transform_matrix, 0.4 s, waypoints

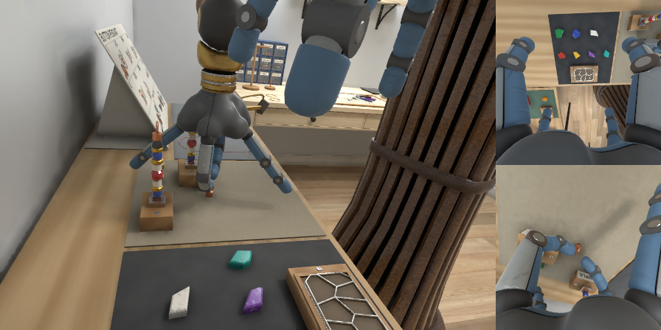R 686 -43 30, 0 0 -100, 64 77 0, 21, tips 0 -20 163, 145 0 158, 0 20 163, -146 0 157. L 752 279 292, 11 -4 -99, 38 -92 8, 195, tips 0 110 179, 110 0 179, 0 -110 179, -110 0 179. Camera 952 411 319, -55 -72 -42, -82 56 12
right matrix: -0.766 0.643 0.005 0.686 0.643 0.766 0.001 -0.043 -0.003 0.004 -1.000 0.030; gripper: 0.021; thumb: 0.000 -0.020 0.163; index: 0.145 0.000 0.158; middle: 0.000 0.020 0.163; ring: -0.146 0.000 0.157
left matrix: 0.920 0.376 0.111 0.752 0.383 -0.923 -0.044 0.279 0.086 0.083 -0.993 0.292; gripper: 0.195; thumb: 0.000 0.110 0.179; index: 0.110 0.000 0.179; middle: 0.000 -0.110 0.179; ring: -0.110 0.000 0.179

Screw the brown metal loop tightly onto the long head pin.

right matrix: -0.766 0.643 -0.002 0.686 0.643 0.766 -0.005 -0.044 -0.001 -0.005 -1.000 0.013; index: 0.146 0.000 0.158
left matrix: 0.920 0.376 0.112 0.752 0.383 -0.923 -0.044 0.279 0.086 0.084 -0.993 0.292
